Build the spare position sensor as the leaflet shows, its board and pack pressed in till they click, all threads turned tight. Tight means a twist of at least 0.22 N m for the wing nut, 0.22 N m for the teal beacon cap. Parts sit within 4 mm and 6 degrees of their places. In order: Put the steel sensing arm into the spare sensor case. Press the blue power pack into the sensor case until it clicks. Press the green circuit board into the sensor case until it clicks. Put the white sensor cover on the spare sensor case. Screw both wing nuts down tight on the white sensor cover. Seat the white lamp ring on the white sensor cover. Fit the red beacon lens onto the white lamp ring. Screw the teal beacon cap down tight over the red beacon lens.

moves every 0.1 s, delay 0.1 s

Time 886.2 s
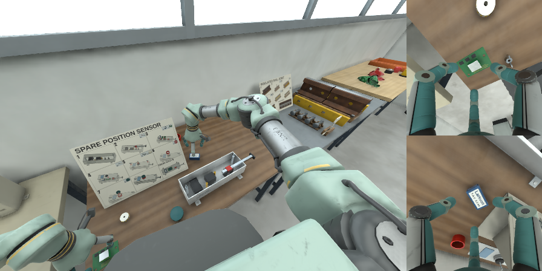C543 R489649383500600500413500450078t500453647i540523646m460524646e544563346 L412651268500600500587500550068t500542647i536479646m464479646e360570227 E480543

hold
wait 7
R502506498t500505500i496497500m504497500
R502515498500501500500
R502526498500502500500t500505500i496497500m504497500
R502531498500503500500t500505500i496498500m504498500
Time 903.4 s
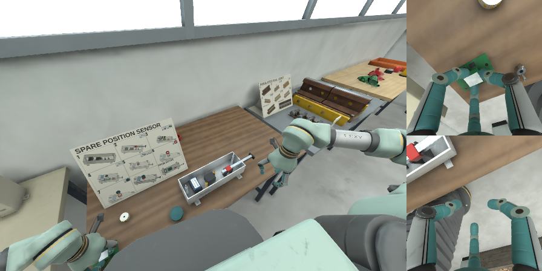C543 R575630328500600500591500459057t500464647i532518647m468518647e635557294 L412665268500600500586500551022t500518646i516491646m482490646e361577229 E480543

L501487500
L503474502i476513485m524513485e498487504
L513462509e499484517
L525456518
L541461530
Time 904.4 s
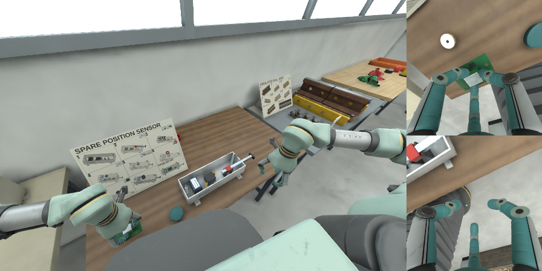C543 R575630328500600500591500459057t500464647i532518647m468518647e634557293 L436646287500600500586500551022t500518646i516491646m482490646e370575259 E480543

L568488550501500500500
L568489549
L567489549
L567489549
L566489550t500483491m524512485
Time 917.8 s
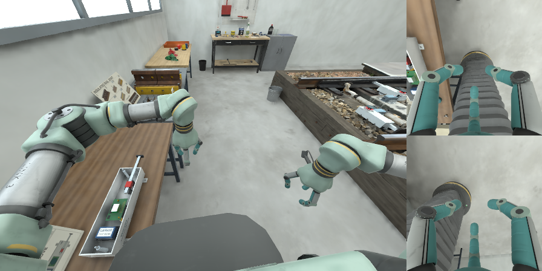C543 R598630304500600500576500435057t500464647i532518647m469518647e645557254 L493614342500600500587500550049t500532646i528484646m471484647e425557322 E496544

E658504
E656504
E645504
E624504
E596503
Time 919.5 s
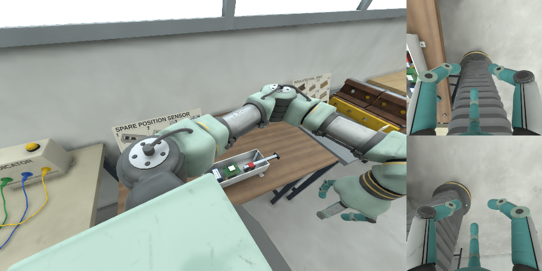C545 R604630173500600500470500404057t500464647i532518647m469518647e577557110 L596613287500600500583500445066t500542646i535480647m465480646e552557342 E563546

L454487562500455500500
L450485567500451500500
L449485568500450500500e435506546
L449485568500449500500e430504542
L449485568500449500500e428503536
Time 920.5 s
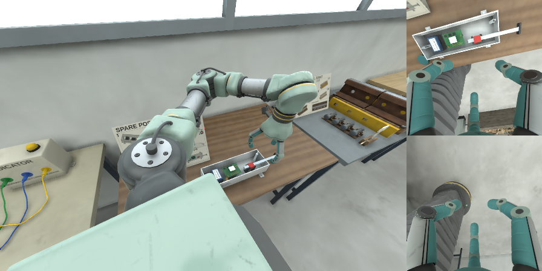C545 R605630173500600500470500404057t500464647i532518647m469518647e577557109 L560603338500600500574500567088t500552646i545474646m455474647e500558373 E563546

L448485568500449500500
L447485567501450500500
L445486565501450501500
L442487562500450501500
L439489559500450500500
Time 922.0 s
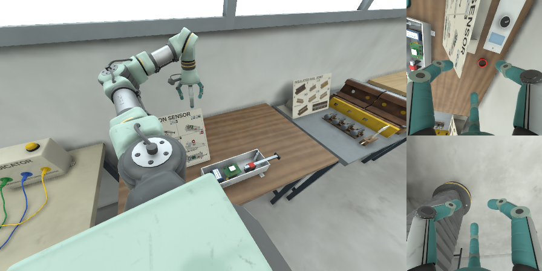C545 R605629173500600500470500405057t500464647i532518647m469518647e578556109 L484592406501600500405501532088t500552646i545474646m455474647e432551361 E563546

L420512526501455501500
L421516520501456500500e478506484
Re501500500 L424519515501459500500e481510485
L435519510500466500500
L449516505500474501500
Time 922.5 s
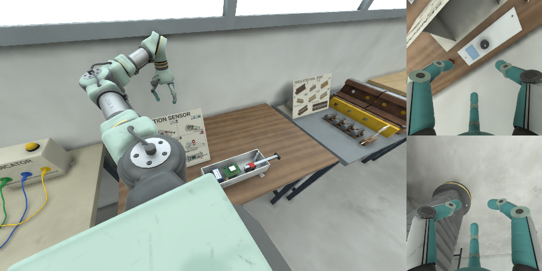C545 R605629173500600500470500404057t500464647i532518647m469518647e578556109 L452597417501600500405501470088t500552646i545474646m455474647e423552354 E563546

L469511502500484501500
hold
hold
hold
L499498499
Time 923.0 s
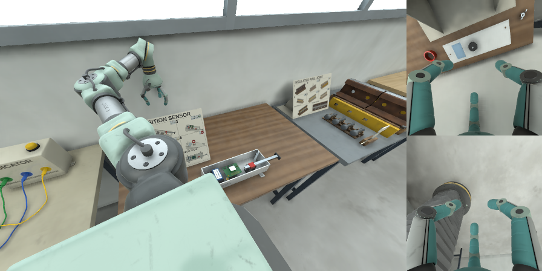C545 R605629173500600500470500404057t500464647i532518647m469518647e579556109 L439602418500600500414500448088t500552646i545474646m455474647e420554352 E563546

hold
hold
hold
Le500494499
Le499487498
Le499484498
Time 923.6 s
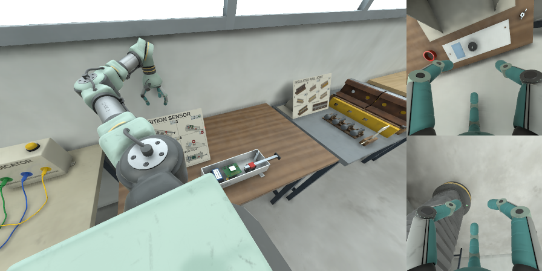C545 R605629173500600500470500404057t500464647i532518647m469518647e579556109 L439602419500600500414500448088t500552646i545474646m455474647e420553352 E563546

Le500481499
Le500482498
Le501479498
Le501481498
Le502480498
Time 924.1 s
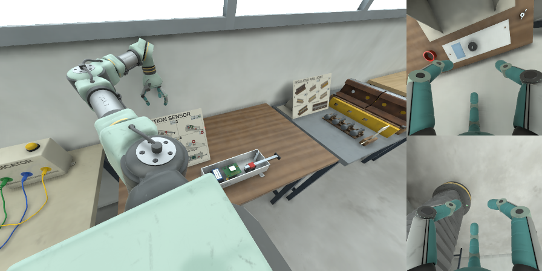C545 R605629173500600500470500404057t500464647i532518647m469518647e579556109 L439602419500600500414500448088t500552646i545474646m455474647e420546351 E563546

Le503482499
hold
hold
hold
hold
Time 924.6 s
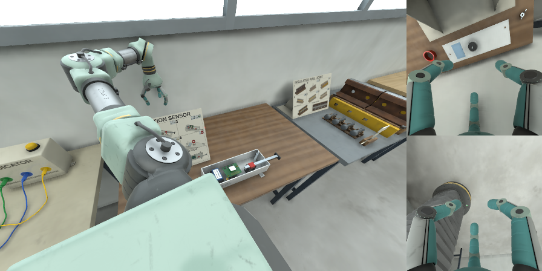C545 R605629173500600500470500404057t500464647i532518647m469518647e579556109 L439602419500600500414500448088t500552646i545474646m455474647e421540351 E563546

hold
L500509498
L500520498
L501536497
L502546498
L502554498
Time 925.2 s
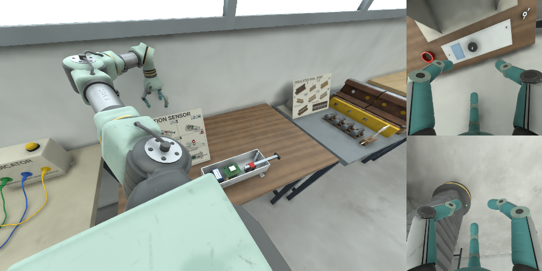C545 R605629173500600500470500404057t500464647i532518647m469518647e579556109 L439608418500600500414500448088t500552646i545474646m455474647e421542351 E563546

L502556498
L502557497
L502557496e506520506
L502557494e506522507
L502555493
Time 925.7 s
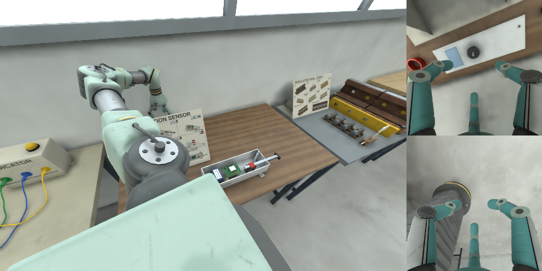C545 R605629173500600500470500404057t500464647i532518647m469518647e579556109 L440631418500600500414500449088t500552646i545474646m455474647e423550354 E563546

L503548493501500500500
L502538494
L501523495
hold
hold
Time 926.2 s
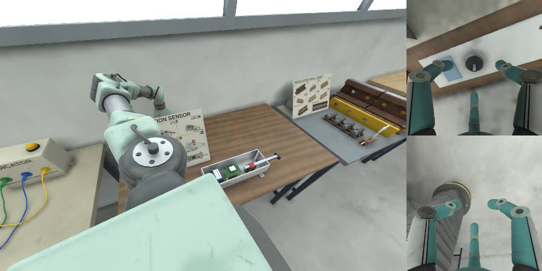C545 R605629173500600500470500404057t500464647i532518647m469518647e579556109 L441650416500600500414500448088t500552646i545474646m455474647e426556356 E563546

hold
L500499499
hold
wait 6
L500499497
hold
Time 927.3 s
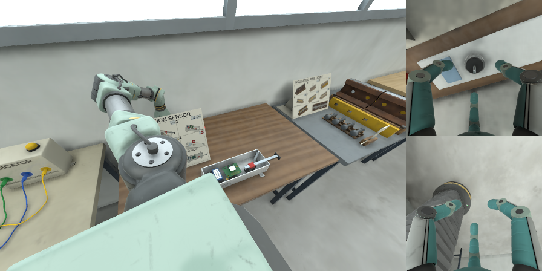C545 R605629173500600500470500404057t500464647i532518647m469518647e579556109 L441651416500600500414500448088t500552646i545474646m455474647e426556357 E563546

hold
L500498498
hold
L500498499
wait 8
L500512498t500495500i496503500m507504500
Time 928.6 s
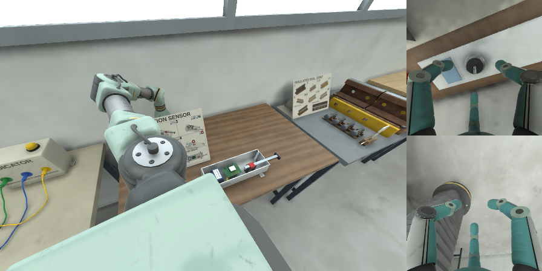C545 R605629173500600500470500404057t500464647i532518647m469518647e579556109 L442651415500600500414500448088t500552646i545474646m455474647e426556356 E563546

L500526497m509505500
L500535496500501500500t500495500i496503500m504502500
L499535498t500495500i496502500m504502500
L499524499t500495500i496502500
Lt500499500i499500500m501500500
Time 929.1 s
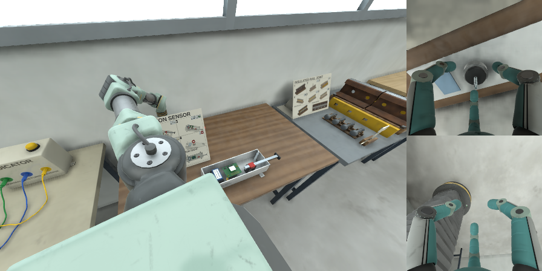C545 R605629173500600500470500404057t500464647i532518647m469518647e579556109 L442662414500600500414500449074t500545646i540477646m462478647e430559360 E563546

Lt500493499i490505499m510506498
Lt500498500i497501500m501501500
L499499498t500493499i491505498m508505498
Lt500502501i502499501m496498501
Li503499501
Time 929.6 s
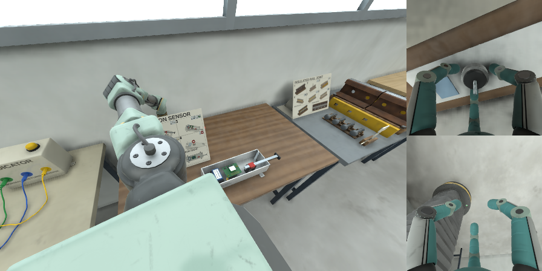C545 R605629173500600500470500404057t500464647i532518647m469518647e578556109 L441664414500600500414500449058t500538646i532481645m469482646e433560361 E563546

Lt500496501i497502501m503502501
Lt500492500i496503500m504502500
Lt500494500i495503500m505503500
Lt500495500i495503500m505503500
Lt500494498i494504498m507504498
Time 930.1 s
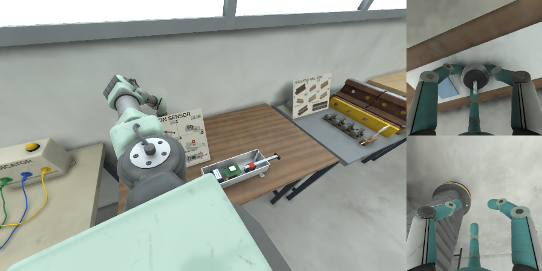C545 R605629173500600500470500404057t500464647i532518647m469518647e578556109 L442664414500600500414500449053t500534647i530483647m470482647e433560361 E563546

Lt500484494i481511492m520512491
Lt500475489i472516484m531518483
Li473515486
Lt500477491m528518485
Lt500478491i474515487
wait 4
L500496499
hold
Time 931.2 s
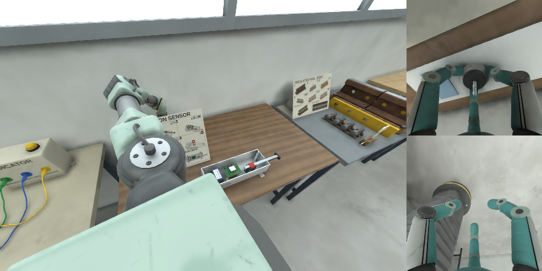C545 R605629173500600500470500404057t500464647i532518647m469518647e578556109 L442664414500600500414500449046t500531646i526485645m472483646e433560361 E563546

hold
hold
L498486500
L498472503
L497452505
L496435507
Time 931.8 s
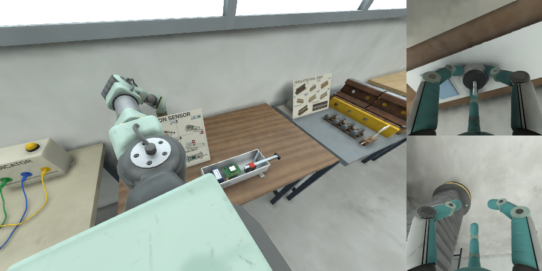C545 R605629173500600500470500404057t500464647i532518647m469518647e578556109 L441661414500600500414500449046t500531646i526485645m472483646e431559360 E563546

L495423507
L495417506500500500500
L498415504
L499414502i475514487m527519485
L500414501e492475490
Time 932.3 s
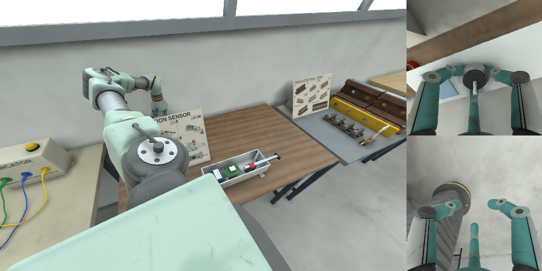C545 R605629173500600500470500404057t500464647i532518647m469518647e579556109 L440633418500600500414500449046t500531646i526485645m472483646e423550354 E563546

L500414499e495473491
L501414498
L502416495500501499500
L510423489500506499500
L520433481500511500500
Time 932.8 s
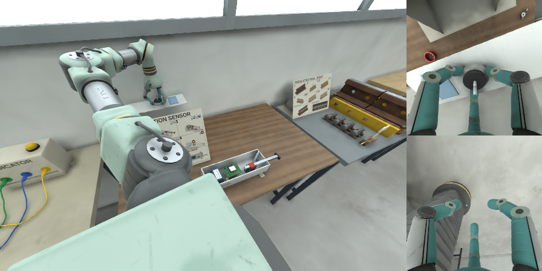C545 R605629173500600500470500404057t500464647i532518647m469518647e579556109 L440600418500600500414500449046t500531646i525485645m472484646e421538350 E563546

L500498497499500500500i475515487m529517486
hold
hold
hold
hold
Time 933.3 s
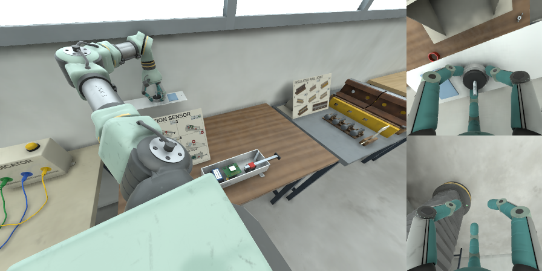C545 R605629173500600500470500404057t500464647i532518647m469518647e579556109 L440597417500600498413499450046t500531646i526485645m472483646e421536350 E563546

L503497491
L506495482501500500500
L511488470
L515480464502501500500
L520470462502505500500i475514487m527518486
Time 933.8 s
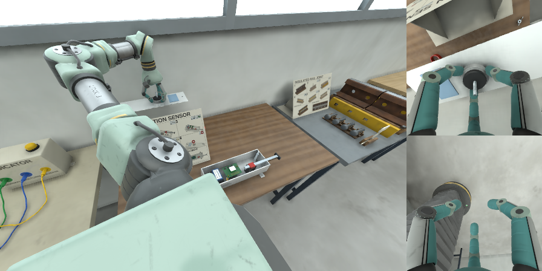C545 R605629173500600500470500404057t500464647i532518647m469518647e579556109 L443595411500600499413499450046t500531646i526485645m472483646e418535346 E563546

L527465464501511500500
L539470464500521500500e497487491
L551478462499531500500
L561487459500540500500
L565492458500546500500
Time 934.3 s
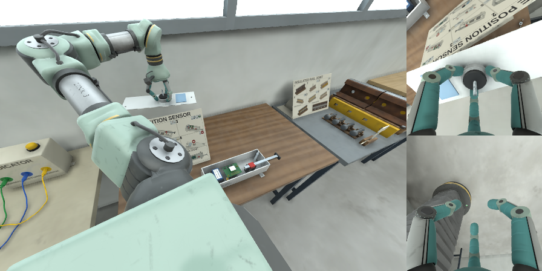C545 R606629173500600500470500404057t500464647i532518647m469518647e579556109 L457585397500600501404500473046t500531646i525485645m472483646e415529341 E563546

L566498458500552500500
L565504460499558500500e520505523
L563509462499563500500e524511528
L561513465500566500500
L559514467500566499500
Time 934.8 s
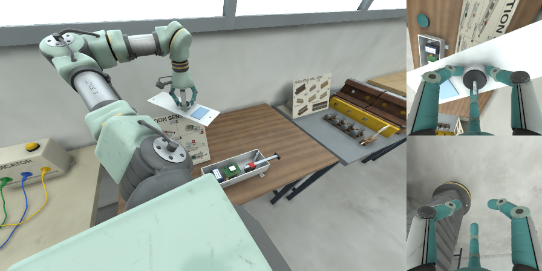C545 R605629173500600500470500404057t500464647i532518647m469518647e578556109 L484586381499600500412499548046t500531646i525485645m472483646e421529348 E563546

L558515468500567499500
L558515468499567500500
L558515468500566500500e551547541
L554516469500563500500
L551517471500559499500e564583535
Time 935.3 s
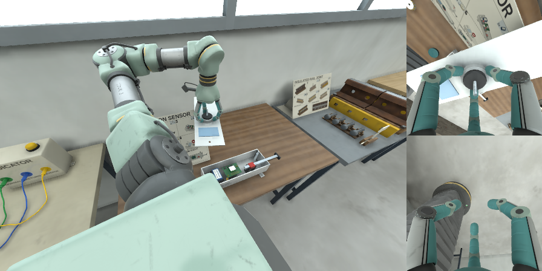C545 R605629173500600500470500404057t500464647i532518647m469518647e578556109 L508593369499600501487499599046t500531646i525485645m472483646e436539362 E563546

L547526470499553499500e561576525
L545537467499549499500
L541548464500544500500
L538556463501541500500
L534560464500537499500
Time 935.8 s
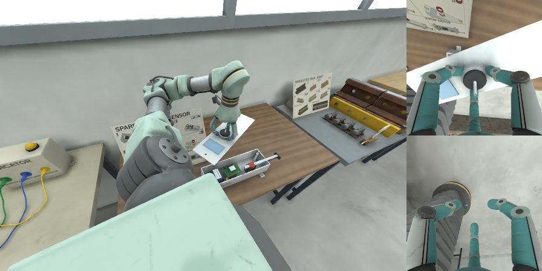C545 R605629173500600500470500405057t500464647i532518647m469518647e578556109 L526607356499600500555500583046t500531646i525485645m472483646e459566372 E563546

L532562466500534499500
L525560473500527499500
L518557480500520499500
L510548488e508531489
L503539493500506500500
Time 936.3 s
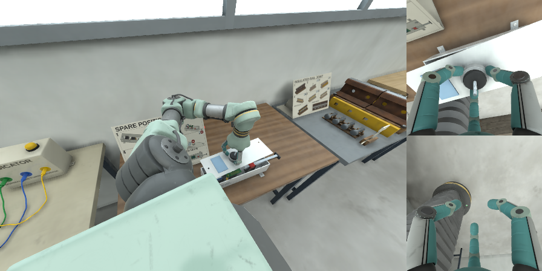C545 R605629173500600500470500404057t500464647i532518647m469518647e577557109 L538632345500600500584500554046t500531646i525485645m472483646e473583371 E563546

L500524497
L499512499
hold
hold
L499498500
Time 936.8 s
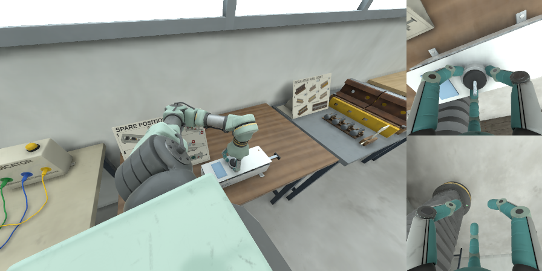C545 R605630173500600500470500404057t500464647i532518647m469518647e578557109 L539642344500600500586500551046t500531646i525485645m472483646e473590368 E563546

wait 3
L498498500
L498499501
hold
L498498500
hold
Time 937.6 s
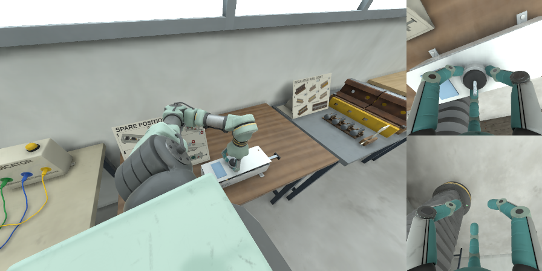C545 R605630173500600500470500404057t500464647i532518647m469518647e578557109 L538642345499600500586500552046t500531646i525485645m472483646e473590368 E563546

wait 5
L499499499500500499500
L499501498500500498500
L498503498
L498504499
L498505499
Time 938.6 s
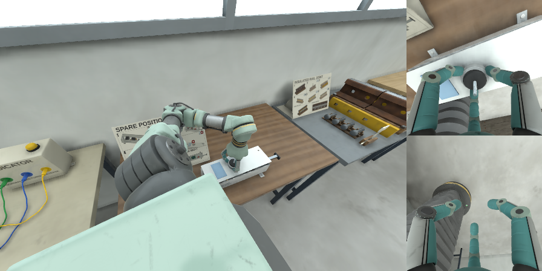C545 R605630173500600500470500404057t500464647i532518647m469518647e578557109 L538643344501600500586499552046t500531646i525485645m472483646e472590368 E563546

L499506500
L500506499
L499506499
L499506499499501500500
L499507499i474515487m528519485
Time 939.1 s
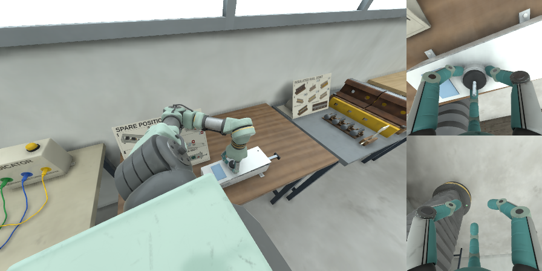C545 R605630173500600500470500404057t500464647i532518647m469518647e578557109 L538646344502600501586498552046t500531646i525484645m472483646e471592367 E563546

L499505500
L499501500500500500500
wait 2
L499500500t500483494i480511491m522514490
L499497500t500494499i493504498m508505498
L499487500t500501500i501500500m499500500
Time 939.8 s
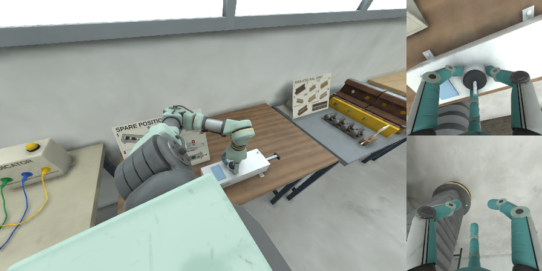C545 R605630173500600500470500404057t500464647i532518647m469518647e578557109 L538648344501600500586499551047t500531646i525484645m471483646e471593367 E563546

L498474500t500502500i502499500m498499500
L496453503500497500500t500503500i502498500m498499500
L490439506500494500500t500506500i506497500m495497500
L480432515500487500500t500507500i507496501m495497500
L470433523500479500500i507497501
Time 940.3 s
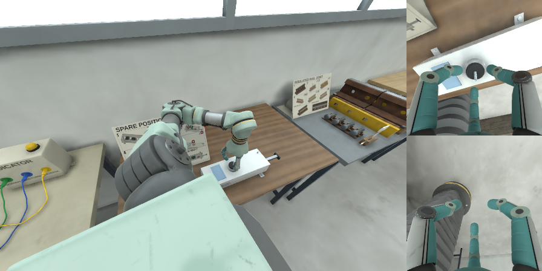C545 R605630173500600500470500404057t500464647i532518647m469518647e578557109 L537636345501600500585499553055t500536646i529482646m468482646e471586369 E563546

L460438533500472500500t500503500m498499500
L453444538499467500500
L449449542499464501500
L449451542500464501500
L446453539500463501500
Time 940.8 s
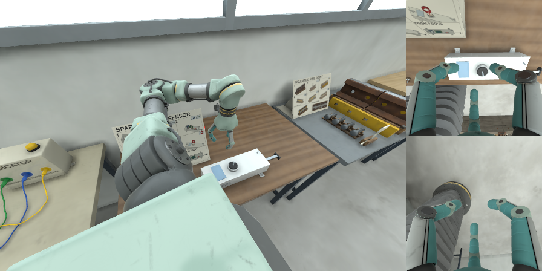C545 R605630173500600500470500404057t500464647i532518647m469518647e578557109 L522612358501600500559499581066t500541646i535480647m465480646e453564371 E563546

L442456536500463500500
L434463529500463500500e445422452
L426471523500464499500
L420480516500465499500
L417485512500466500500
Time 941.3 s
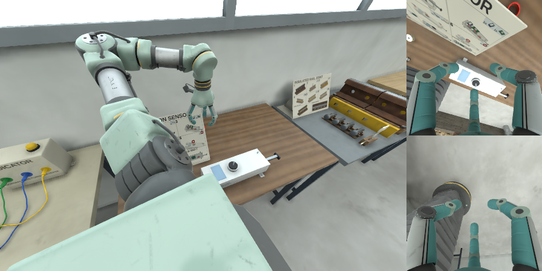C545 R605630173500600500470500404057t500464647i532518647m469518647e578557109 L498596372500600500512500599066t500541646i535480647m465480646e430529355 E563546

L416488510500467500500
L417489509499468500500
L417489509499468500500e468489449
L417489508500469501500e473492453
L417489508500469501500e478494457
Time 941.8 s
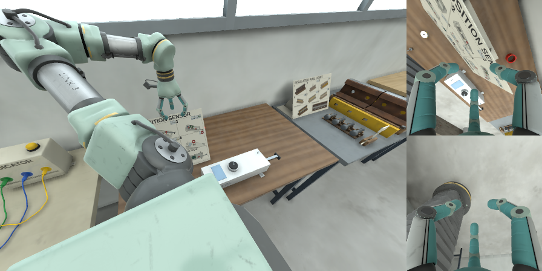C545 R605629173500600500470500404057t500464647i532518647m469518647e579556109 L466591377501600500466501594066t500541646i535480647m465480646e413518332 E563546

L416490508500469501500e482495462
L416492507499469500500
L416495505499470500500
L416500503499471499500
L416505500499473498500
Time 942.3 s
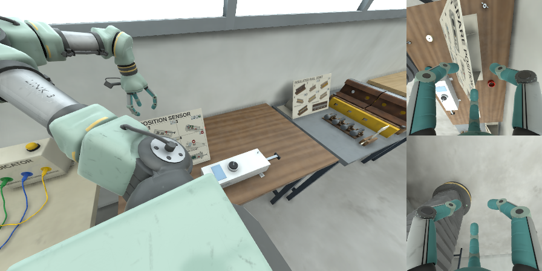C545 R606629173500600500470500404057t500464647i532518647m469518647e579556110 L432588381501600500429501571066t500541646i535480647m465480646e405517317 E563546

L416509498498474498500e489514487
L417512496498476498500
L421516496498477497500
L426522497499479497500
L441535498499482498500
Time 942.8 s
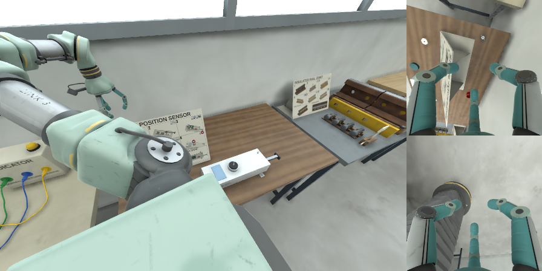C545 R606629173500600500470500404057t500464647i532518647m469518647e579556110 L399591380506600498409506541066t500541646i535480647m465480646e401522313 E563546

L458549500500487499500
L479564502500492500500e491546508
L494573503e491551508
L503579504
L507580504
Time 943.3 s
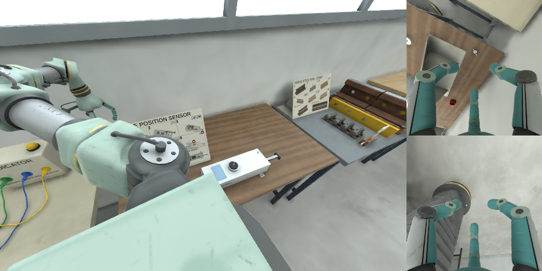C545 R606629173500600500470500404057t500464647i532518647m469518647e579556110 L383612380509600499403509524066t500541646i535480647m465480646e398538316 E563546

L509580504
L509577504
L508565504
L506550503e506537509
L504531502
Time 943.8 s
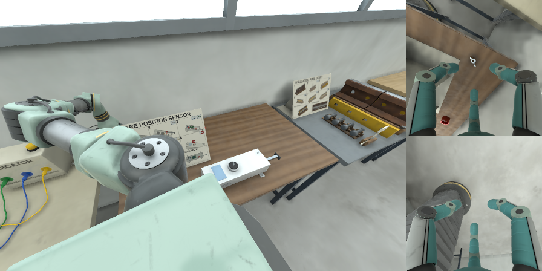C545 R606629173500600500470500404057t500464647i532518647m469518647e579556110 L386644382509600499403509524066t500541646i535480647m465480646e398558321 E563546

L502515500
hold
hold
hold
hold
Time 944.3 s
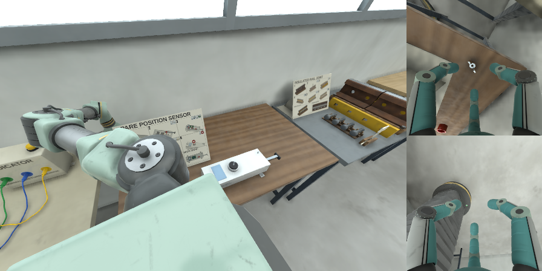C545 R606629173500600500470500404057t500464647i532518647m469518647e579556110 L387652383508600499403508524066t500541646i535480647m465480646e399565322 E563546

hold
L500499499
hold
L500499498
hold
L500499499
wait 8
L503512498500503500500t500492500i493504500m507504500
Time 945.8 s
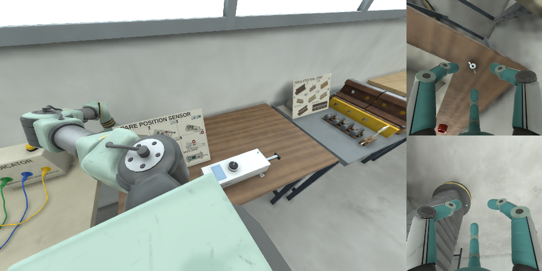C545 R606629173500600500470500404057t500464647i532518647m469518647e579556110 L387652383508600499403508524066t500541646i535480647m465480646e399565322 E563546

L505525497500505500500t500489500i490506500m510506500
L507535497501506500500t500489500i490506500m510506500
L506535497t500492500
L504525498t500497500i495503499m505503499
Lt500498500i498501500m502501500
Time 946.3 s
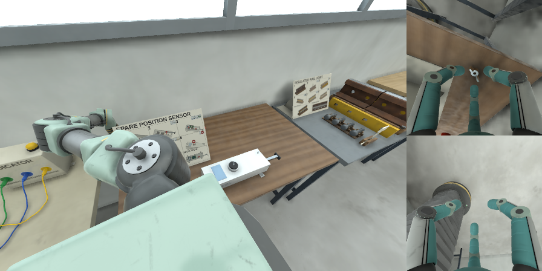C545 R606629173500600500470500404057t500464647i532518647m469518647e579556110 L389663382508600499405508529040t500528646i525486647m475486646e400571322 E563546

Li498501500m502501500
Lt500495499i494503498m506503498
Lt500492497i490506496m510506496
Lt500492497i490506496m510506496
Lt500495499i495503498m505503498
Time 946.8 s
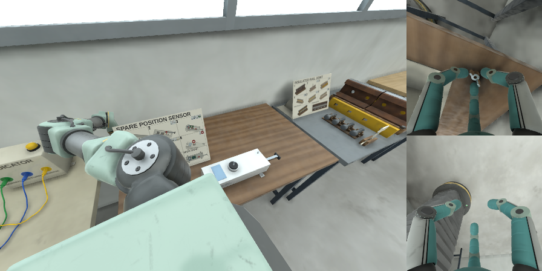C545 R606629173500600500470500404057t500464647i532518647m469518647e579556110 L389665382508600499405508529023t500521644i516490644m484491644e401573323 E563546

Lt500499503i501500504m499500504
Lt500495503m497498504
Lt500499502i501500503m499499503
Lt500496500i497502500m503502500
Lt500498499i496502498m503502499
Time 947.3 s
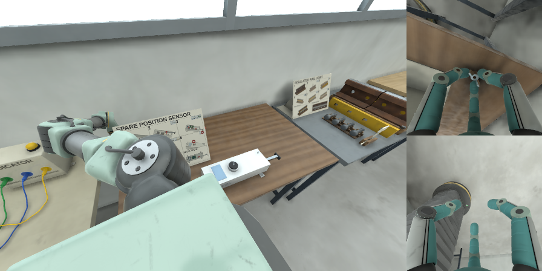C545 R606629173500600500470500404057t500464647i532518647m469518647e579556110 L389665382508600499405508529019t500516647i515491647m484491647e401573323 E563546

Lt500494497i492504496m507504496
Lt500492496i490506494m510506494
Lt500492496
Li494506497m507505497
hold
